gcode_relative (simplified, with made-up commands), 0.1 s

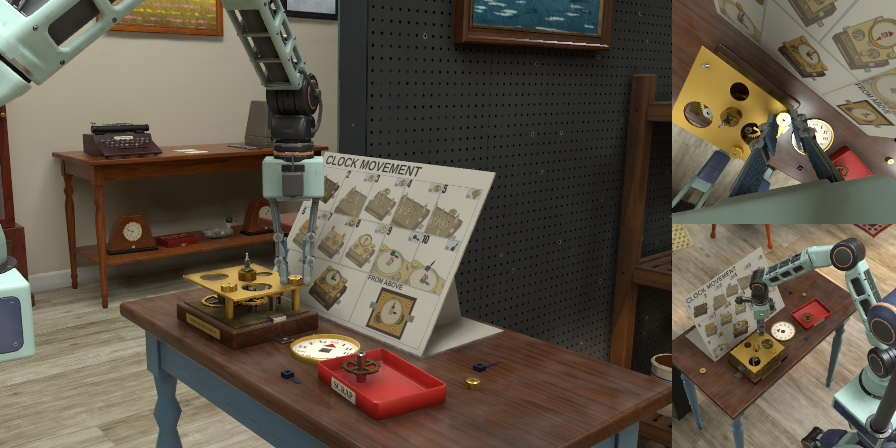R 538 120 100, 1 0 -100, 84 -54 1, 23. Base. Camera -32 -847 395, 55 81 -19, 83 -56 1

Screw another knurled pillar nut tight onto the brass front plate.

G91 G1 X0.0 Y0.0 Z0.0 A0.0 B0.0 C-12.0 S18.8
